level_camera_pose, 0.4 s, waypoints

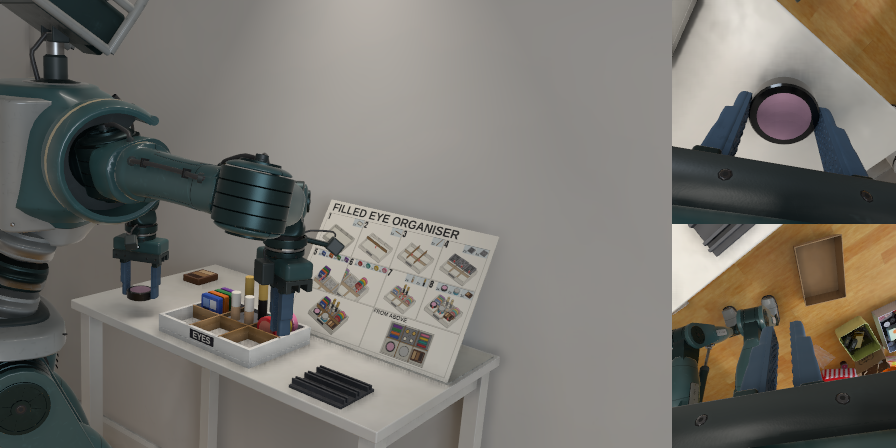R -60 445 1153, 0 100 0, 52 0 -86, 13. L -395 552 1589, 0 100 0, -97 0 23, 57. Base. Camera 604, 2 23 97, 100 -7 0
R485611538500600500552500414013 L401638647500600500403500523057 B500500500

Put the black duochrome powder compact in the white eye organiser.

L425634631500600500400500497052
